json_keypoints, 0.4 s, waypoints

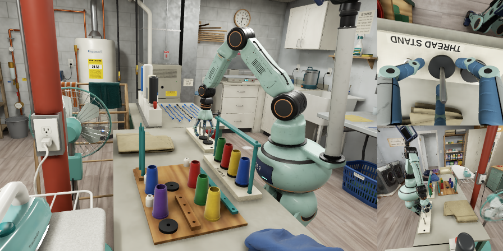R 217 -394 56, 0 1 -100, 34 94 0, 65, tips 0 -41 147, 35 20 147, -35 20 147. Base. Camera 683 919 525, -26 -92 -29, -97 25 5
{"arm": {"points": [217.7, -394.5, 175.8, 202.7, -434.0, 55.7, 232.0, -353.8, 56.0], "thumb": [0.0, -40.8, 147.1], "index": [35.1, 20.3, 146.7], "middle": [-35.2, 20.4, 146.9]}, "base": [0.0, 0.0, 0.000]}

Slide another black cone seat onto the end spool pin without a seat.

{"arm": {"points": [237.9, -360.6, 255.5, 220.1, -401.5, 135.3, 254.8, -318.7, 135.6], "thumb": [0.0, -43.0, 147.1], "index": [37.2, 21.3, 146.7], "middle": [-37.3, 21.5, 146.9]}}
